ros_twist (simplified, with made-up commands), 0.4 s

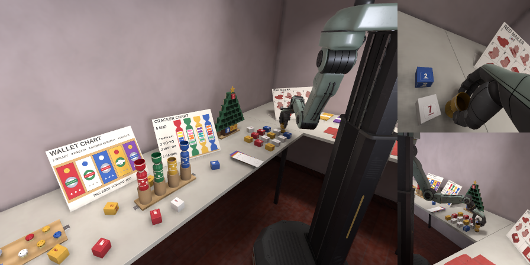R 44 -672 72, 0 0 -100, 9 -100 0, 42, tips 19 23 149, 31 83 150, 9 85 150, -13 48 80. Base. Camera 521 952 727, 12 -90 -42, -99 -12 -2

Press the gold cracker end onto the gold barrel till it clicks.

twist: {linear: {x: 0.000, y: 0.000, z: 0.017}, angular: {x: 0.00, y: 0.00, z: 0.00}}
gripper: {position: 0.023}
thumb: {thumb_x: 0.006, thumb_y: 0.073, thumb_z: -0.017}
index: {index_x: -0.005, index_y: -0.031, index_z: -0.008}
middle: {middle_x: -0.003, middle_y: -0.035, middle_z: -0.010}
ring: {ring_x: 0.000, ring_y: 0.000, ring_z: -0.014}
cmd_vel: {linear: {x: 0.000, y: 0.000}, angular: {z: 0.000}}
